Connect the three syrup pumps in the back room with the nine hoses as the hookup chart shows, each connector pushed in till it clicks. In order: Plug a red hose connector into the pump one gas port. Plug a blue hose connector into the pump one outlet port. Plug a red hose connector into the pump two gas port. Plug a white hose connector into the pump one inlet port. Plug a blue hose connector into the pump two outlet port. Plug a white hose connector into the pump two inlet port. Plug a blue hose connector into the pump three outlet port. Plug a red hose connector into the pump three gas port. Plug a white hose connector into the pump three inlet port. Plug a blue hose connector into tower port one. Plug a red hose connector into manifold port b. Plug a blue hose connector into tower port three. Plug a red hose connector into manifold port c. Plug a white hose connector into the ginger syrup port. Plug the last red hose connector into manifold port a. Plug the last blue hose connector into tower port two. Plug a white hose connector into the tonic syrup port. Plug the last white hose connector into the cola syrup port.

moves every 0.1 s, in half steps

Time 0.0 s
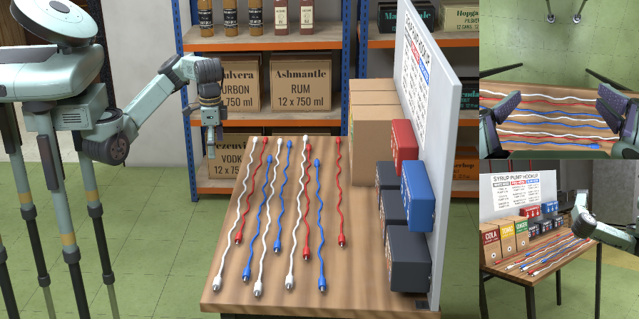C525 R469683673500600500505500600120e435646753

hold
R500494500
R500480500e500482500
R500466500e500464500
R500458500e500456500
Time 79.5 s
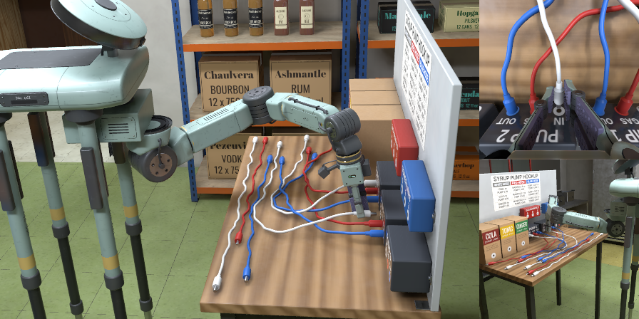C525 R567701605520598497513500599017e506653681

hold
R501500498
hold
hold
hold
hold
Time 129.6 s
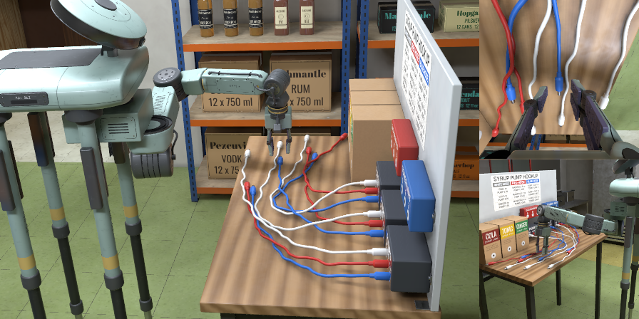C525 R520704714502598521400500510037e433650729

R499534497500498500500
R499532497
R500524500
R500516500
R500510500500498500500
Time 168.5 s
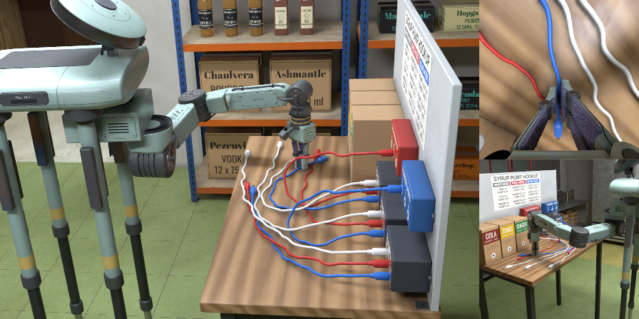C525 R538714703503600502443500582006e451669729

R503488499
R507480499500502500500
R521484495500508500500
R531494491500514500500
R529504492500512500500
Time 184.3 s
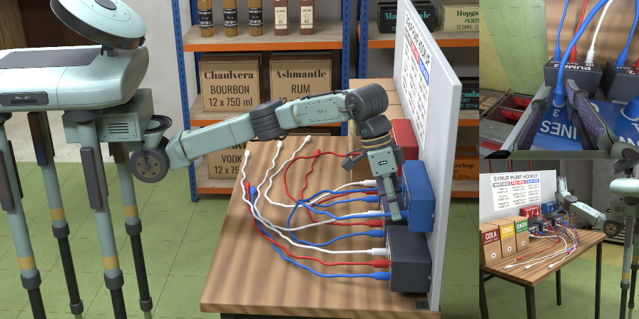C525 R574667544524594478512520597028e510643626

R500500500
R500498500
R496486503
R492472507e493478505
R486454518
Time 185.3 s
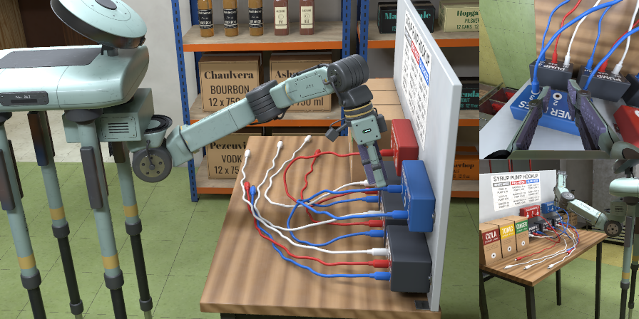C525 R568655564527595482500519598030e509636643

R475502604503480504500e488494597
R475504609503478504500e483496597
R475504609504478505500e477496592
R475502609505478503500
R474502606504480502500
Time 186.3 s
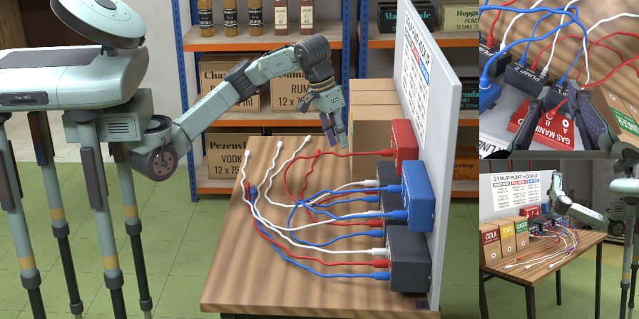C525 R555656618528596497463514592030e494636690

R475502609503478504500e452506563
R475502604504480505500e449506559
R476504607504480505500e449506555
R477504605503478504500e448510552
R479508606503478504500e448512548
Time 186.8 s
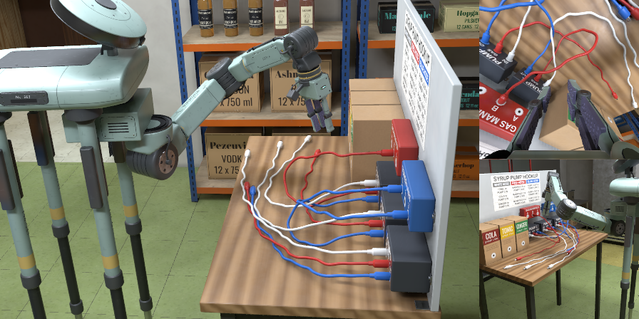C525 R548657651525597505444511582030e480638706

R483512606503476504526e448512543
R488520602503476504500e451510538
R493528605504476505500e441494532
R500536604504474505500e446494526
R505540599503474504500e461508523
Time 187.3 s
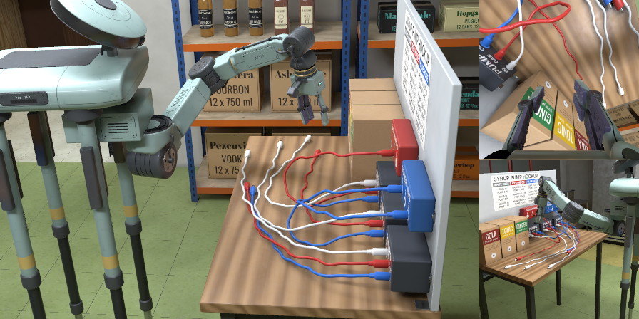C525 R546664679520597513426506567056e465639716

R508548597503474504500e476520521
R512550594503474504500e482522518
R513550592501474503500e485522515
R511550591501474503500e491524513
R512554594503474504500e494524511
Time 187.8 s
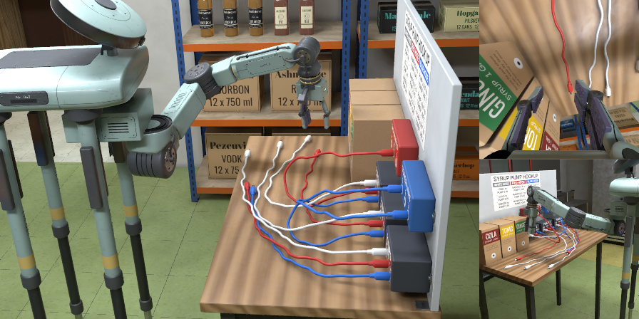C525 R549678704512598517412503547056e460645721

R511556591503476504500e497526510
R510564586501476503500e502530510
R511568575501480503500e500532509
R506566553502488501500e503530508
R505560530502494501500e498530508
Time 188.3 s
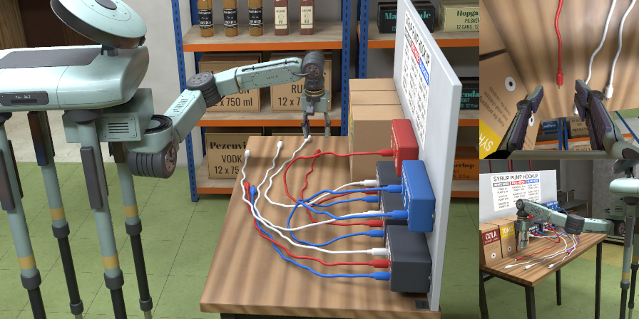C525 R552696724506598520405500531056e460654724

R503542513e497520505
R503524504
R502510501501500498500
hold
R500500500
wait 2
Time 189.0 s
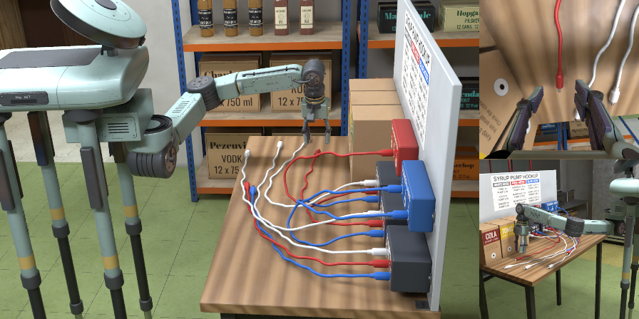C525 R552701725507598520405500530056e460657725

R500512500500500500471
R498524499
R498538499
R498542499
R498540499
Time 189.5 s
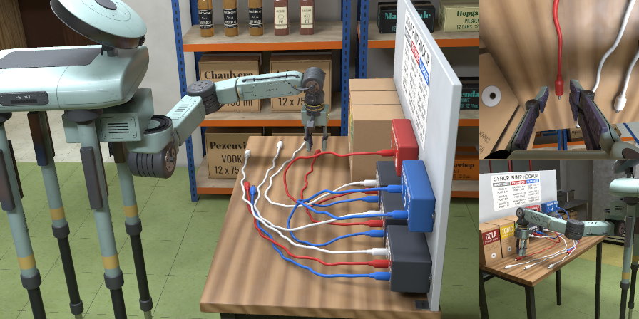C525 R552708725507598520405500530033e459661726

R498530499
R500520500
R500512500
R500506500e500496500
hold
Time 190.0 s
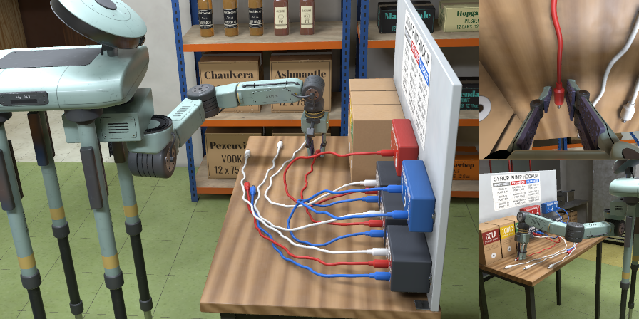C525 R552713725507598520405500530027e459663726

hold
R500500500500500500473
hold
hold
hold
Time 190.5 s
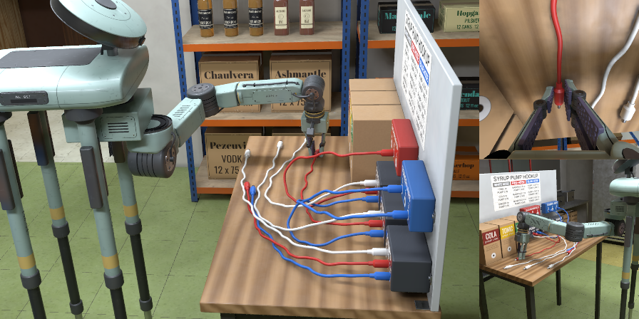C525 R552713725506598520405500530017e459663726

hold
hold
hold
hold
hold
hold
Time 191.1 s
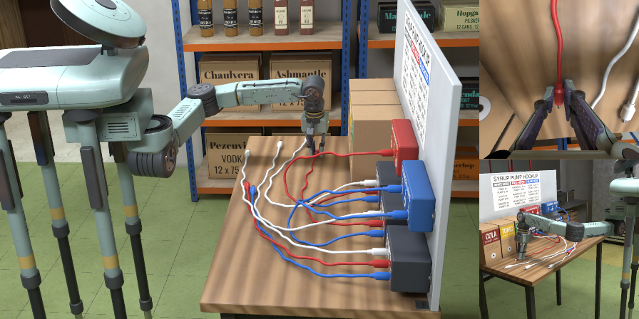C525 R552713725507598520405500530017e459663726

R496486498500502500500
R494468495500504500500
R491440491500510500500
R487418486499514502500e491458495
R482404473499518502500e488450494
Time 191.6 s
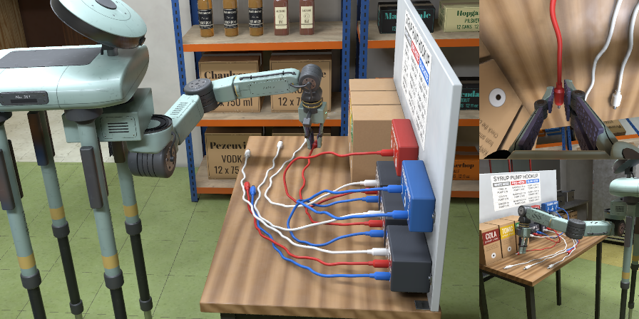C525 R549701723508598520407500537017e457657726

R479404458500522500500e486450493
R478418439500528500500
R478434421499532502500
R478446408499536502500
R481458402499536502500e505478491
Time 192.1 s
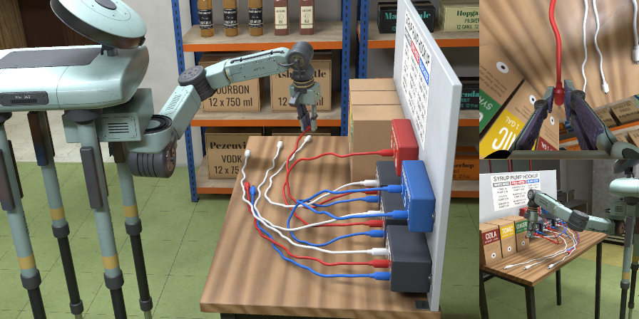C525 R543680705513598517420500561017e455648724

R480462400499536502500e510478489
R479460397499536502500e515480488
R478462399497536501500e518482487
R481462398497538501500e524482483
R481462398499538502500e531482480
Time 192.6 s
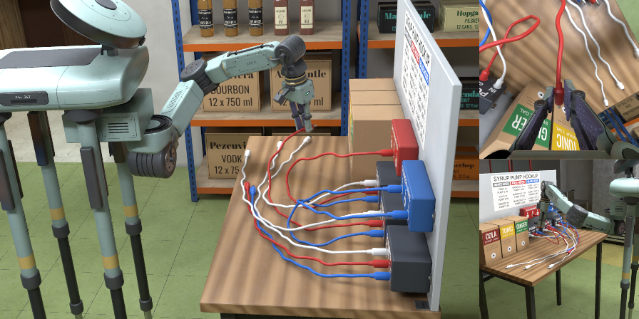C525 R538669678518598512445500584017e458642721

R479462397499536502500e534480477
R480464400499534502500e535480475
R482464400498536499500e540480471
R492468397498536499500e546478463
R507474395499536502500
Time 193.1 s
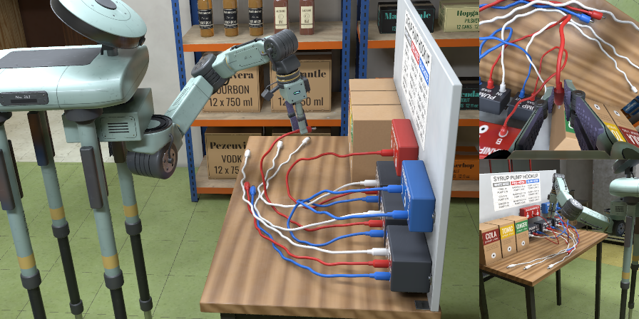C525 R533659650521598505477500597017e469636712

R533488402499530502500
R558502410498526499500
R576514422498520499500e569500441
R585522431498516499500e563504440
R587524437499514497500e561510439
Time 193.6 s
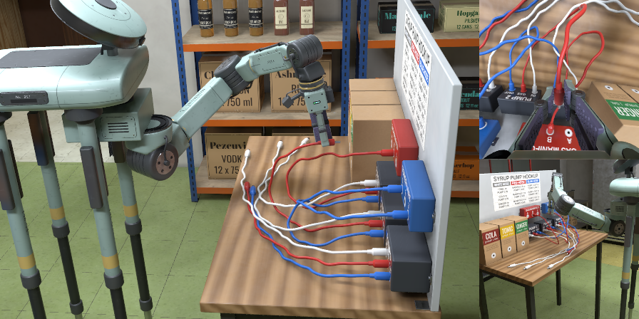C525 R548660627520598500499500600017e488634696

R586524439499514497500e558514436
R589524438499514497500e556514430
R586524443499514497500e550514429
R576518458499510497500e538512441
R564510472
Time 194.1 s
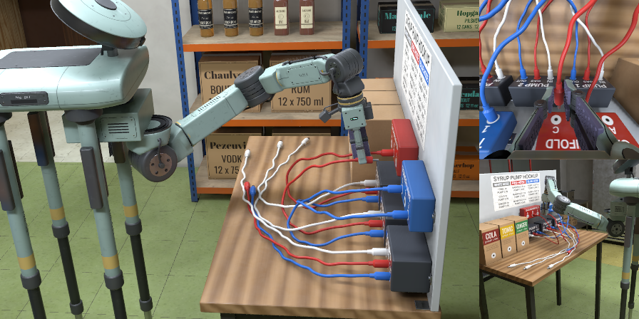C525 R570666611520598497512500599017e502637677

R544504489499502497500
R526502498
R514500503
R506500501
hold
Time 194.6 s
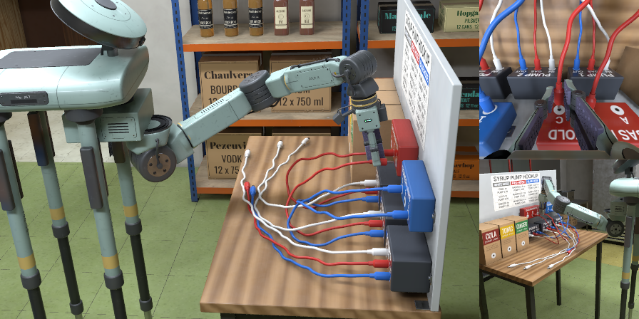C525 R577666610521598497513500599017e505638672

hold
hold
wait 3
R504500500502498501500
R509502500
R511502501
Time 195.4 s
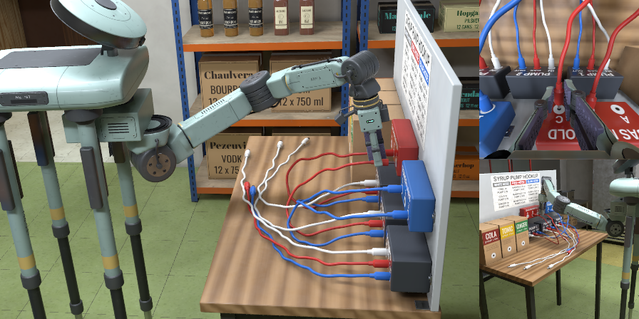C525 R578667610521598498512500599017e505638670

R509500500
R507498499
R507500499
R507500499
hold
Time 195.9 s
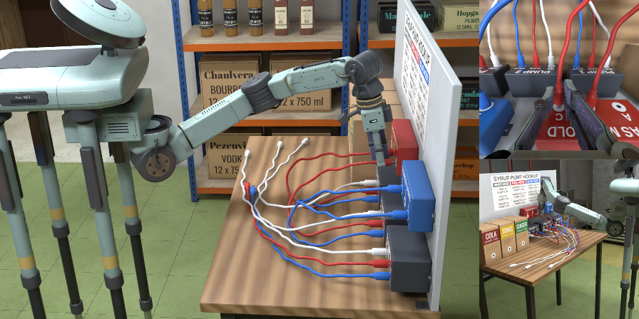C525 R580666609520598498512500599017e506639669

R502500501
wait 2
R509500500
R516500499
R519502498500498496500
R519502498499498493500
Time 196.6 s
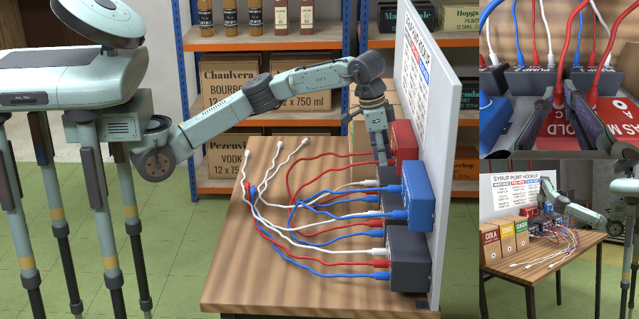C525 R581666609520598498512500599017e506639667

R521502499
R523502499497500492500
R523502499
R521500499
hold
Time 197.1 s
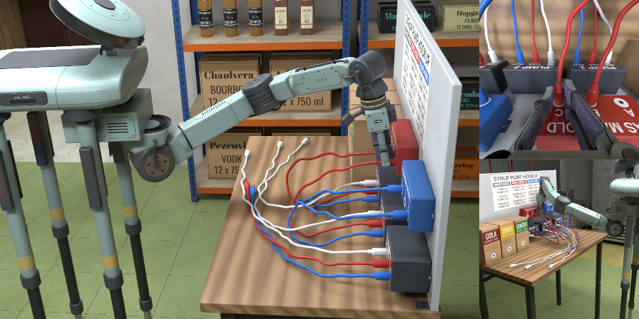C525 R583667609521598498512500599017e507640666

R519502498
R511500501498498495500
R504500502499498497500
R499500502500500500500e495492506
R495500502
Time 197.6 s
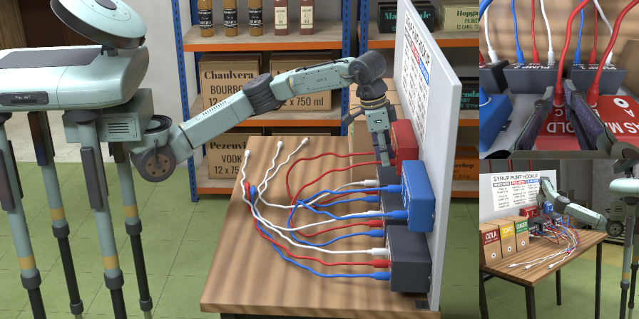C525 R583667609521598497512500599017e507639667

hold
R495498502
R495498502501498503500
hold
hold
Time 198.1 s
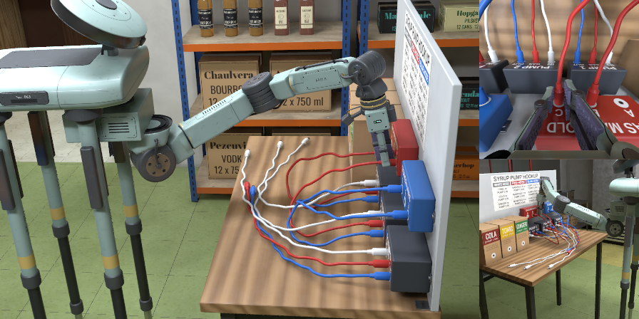C525 R583667609522598498512500599017e506638667

R496498503
R499498502501500503513
hold
hold
hold
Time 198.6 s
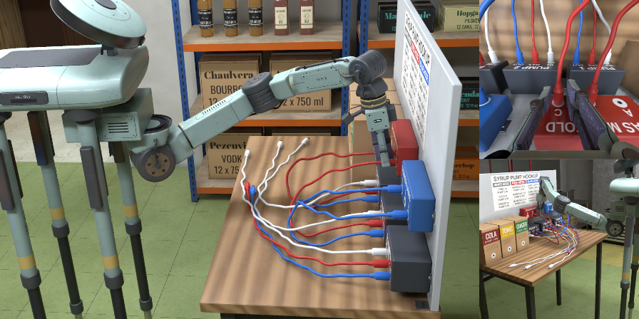C525 R582666609521598498512500599030e506638667

hold
hold
hold
R497488501
R493472501
R487452504500498500500
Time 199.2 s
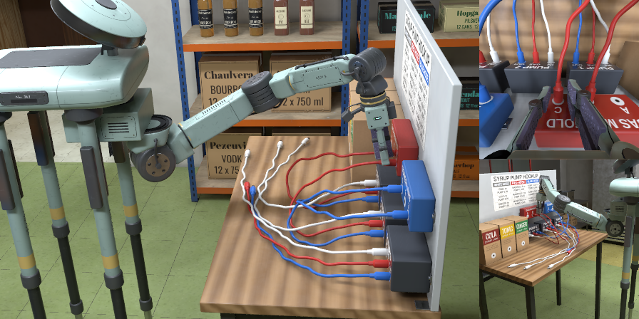C525 R582664609521598498512500599030e506637666

R480442512500494500500
R470458532500486500500
R459480553500476500500e470480554
R452496567500468500500e461486570
R448502574500466500500e458490573
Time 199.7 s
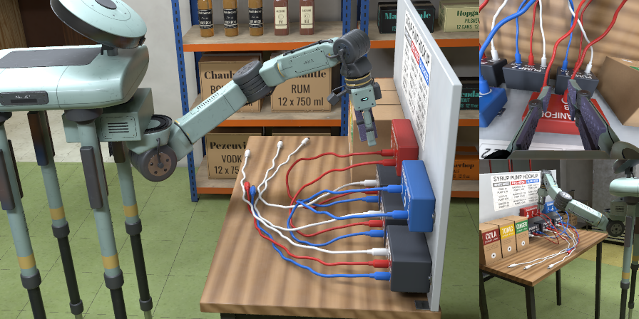C525 R573655620521598501495500600030e500632676

R444504577499464502500e455494574
R443504579499462502500e453494570
R444504577499462502500e451494565
R446506578501464503500e447494558
R445506580501462503500
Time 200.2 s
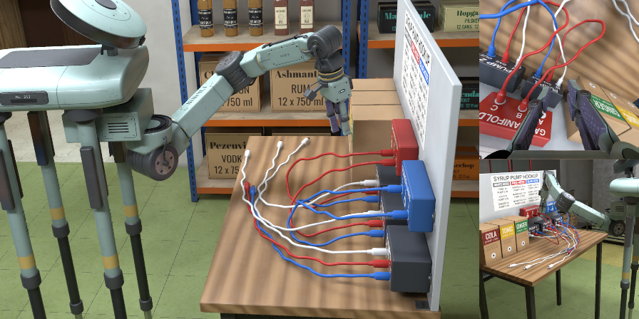C525 R558656641520598508462500592030e486630695

R443506579499462502500
R443506581499462502500
R441510584499462502526e433498551
R440514581501466503500e430500549
R436520584501466503500e428508548
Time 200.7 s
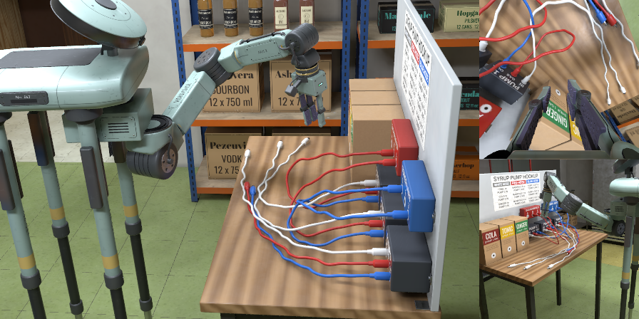C525 R542658663516598514433500574030e468630709

R439524583499468502500e426516547
R440528581500472500500e423518544
R439534579502474501500e423522539
R439538579501476503500e425526536
R439540579499476502500e423530532
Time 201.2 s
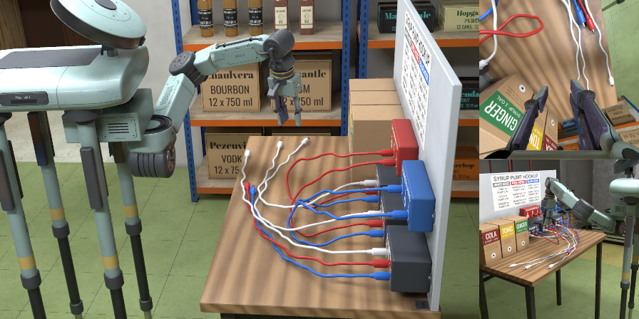C525 R527665683512598518417501555039e447636721

R438540581499476502500e420532528
R439538579499478502500e419528521
R442538578502478501500e409502507
R439540579502476501500e406496499
R437538578500476500500e417514500
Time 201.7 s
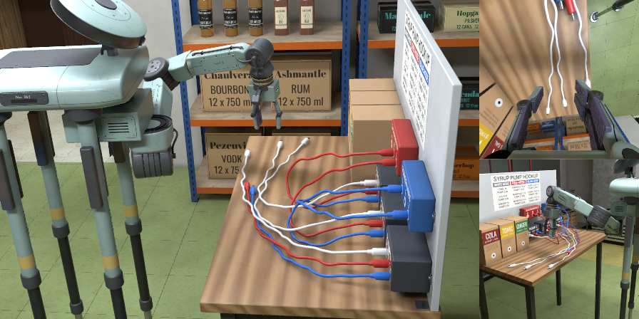C525 R509677707507598520406500534056e423641726

R439542579499478502500e424532503
R443546576499478502500e432532501
R447554572500478500500e434530497
R453560566502482501500e438508488
R469562547502488501500e456502489
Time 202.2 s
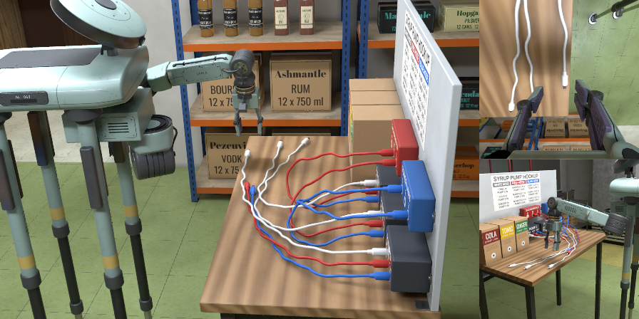C525 R494691727503598520401500515056e404648725

R485556528e479510496
R495542513500498500500e492518503
R499522506
R500510500
R500504500
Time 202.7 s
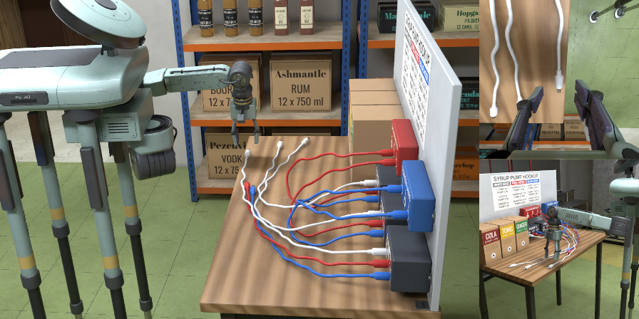C525 R492700731503598520401500512056e401651725

hold
hold
hold
R500512500500500500471
R500524500
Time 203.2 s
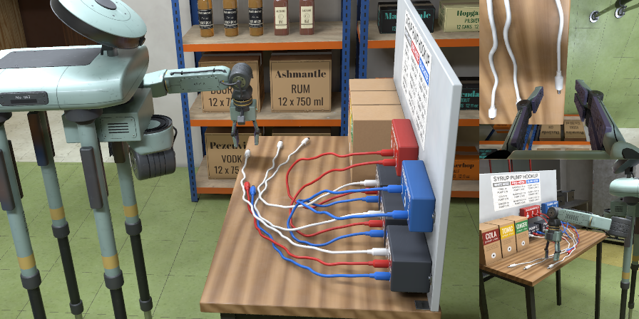C525 R492702731503598521401500512055e401651726

R501536498
R501542498
R499538497500498500500e496512503
R500530500
R500518500
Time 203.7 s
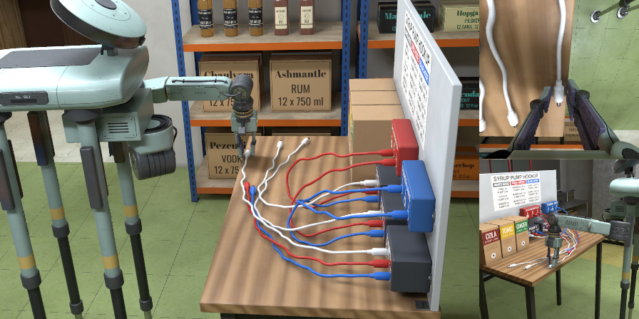C525 R492712730502598521401500511027e401655727

R500512500
hold
hold
R500500500500500500473
hold
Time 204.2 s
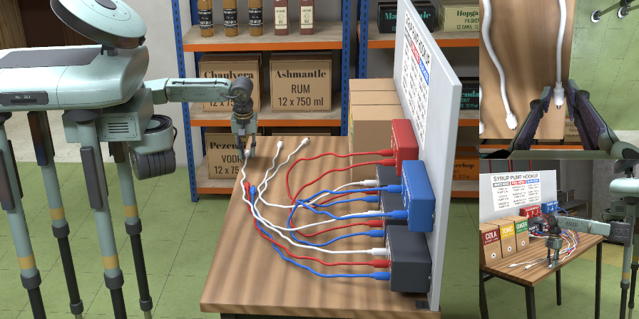C525 R492713731502598521401500511026e401656727

hold
hold
hold
hold
hold
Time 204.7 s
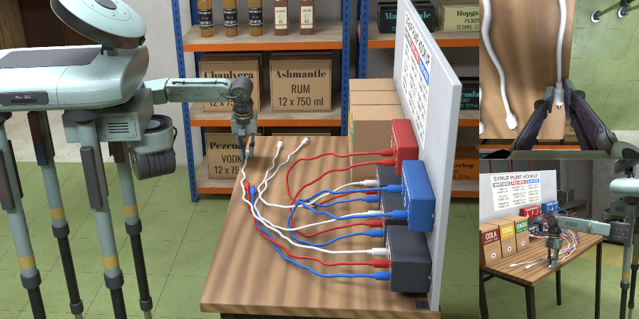C525 R492713731502598521401500511017e401656727

hold
hold
hold
R499484497500502500500
R498466495500504500500
R498438490500506500500
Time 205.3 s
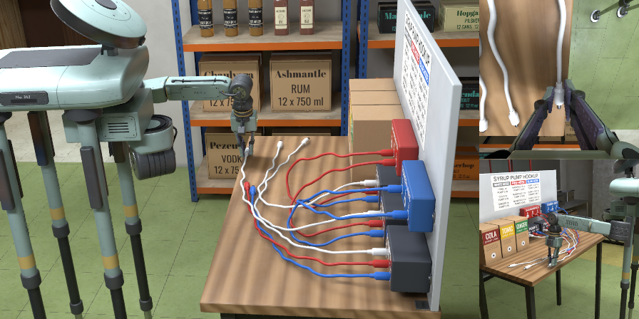C525 R492709730503598521401500513017e401655726

R498412486500508500500e501458489
R502396483500512500500e505448487
R507396479500516500500e511452488
R519410472499524502500e525464495
R534428466499532502500e538474501
